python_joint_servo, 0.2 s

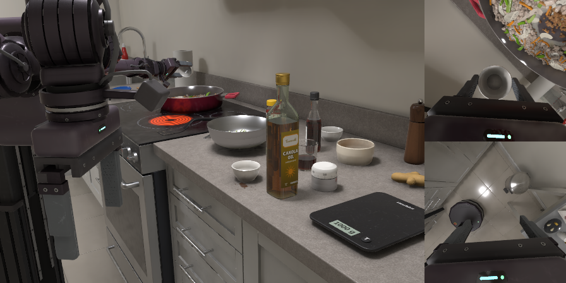R joints 5 131 -14 106 -70 37 106, 363 -493 208, 0 0 -100, 0 -100 0, 110. L joints 112 132 -106 59 -6 17 -69, 127 966 187, 61 78 -13, -68 42 -61, 75. Torso joints 755. Base. Camera 578 -894 426, -17 94 -29, 99 17 -4
right.servo_j([0.090, 2.291, -0.237, 1.858, -1.226, 0.651, 1.853])
right.gripper.move(0.110)
left.servo_j([1.959, 2.307, -1.847, 1.025, -0.098, 0.303, -1.197])
left.gripper.move(0.075)
torso.move(0.755)
base.move(0.000, 0.000, 0.000)

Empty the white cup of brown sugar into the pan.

left.servo_j([1.882, 2.262, -1.697, 0.995, -0.388, 0.286, -0.900])
left.gripper.move(0.065)
